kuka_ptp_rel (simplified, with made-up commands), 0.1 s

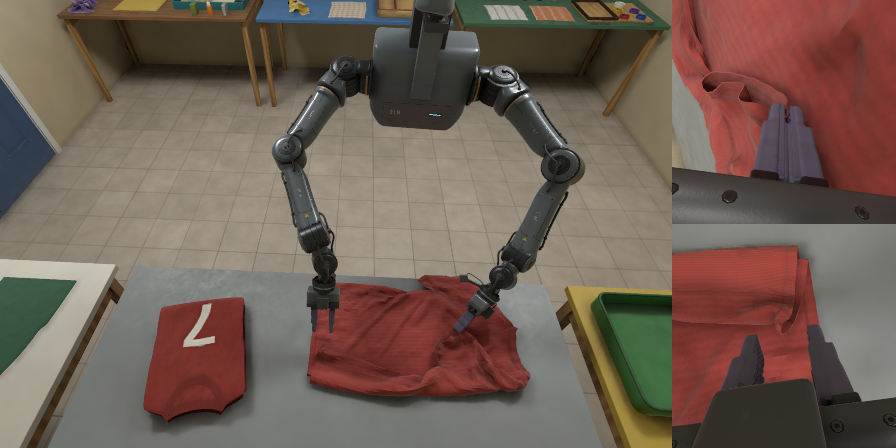R joints 69 30 -88 60 -36 -23 102, 735 -231 878, 60 4 -80, 7 -100 0, 40. L joints 79 33 -137 69 11 5 -173, 652 195 815, 54 -51 -67, -49 46 -74, 3. Torso joints 462. Base. Camera 1213 -123 1937, -64 -9 -76, -13 99 0

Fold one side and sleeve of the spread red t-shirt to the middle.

R: PTP_REL {A1 -0.73, A2 -1.54, A3 -0.26, A4 -2.85, A5 1.79, A6 0.83, A7 -1.16}
L: PTP_REL {A1 0.05, A2 0.07, A3 -0.03, A4 0.11, A5 -0.01, A6 -0.03, A7 -0.03}
L: GRIP(0.0)
